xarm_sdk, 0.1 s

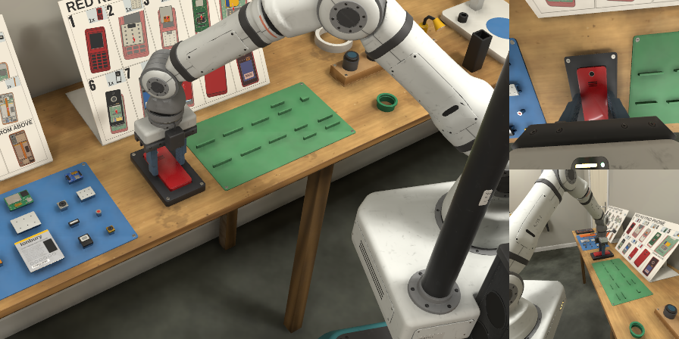R 327 549 833, 0 0 -100, 36 -93 0, 49. Camera -704 681 1886, 67 -20 -72, -23 -97 6
arm.set_servo_cartesian([326.9, 548.9, 833.0, -179.9, 0.2, 20.8])
arm.set_gripper_position(381)

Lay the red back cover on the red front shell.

arm.set_servo_cartesian([326.9, 548.8, 832.9, -179.9, 0.2, 20.8])
arm.set_gripper_position(497)
